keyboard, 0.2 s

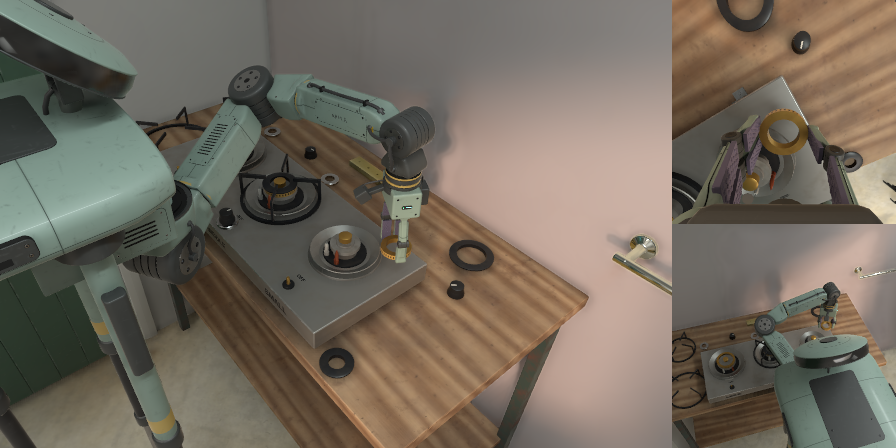R 124 710 774, 1 100 0, 15 0 -99, 58. Base. Camera 840, 1 65 76, 100 -1 0

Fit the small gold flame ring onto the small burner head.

> a41 r13 w16 x11
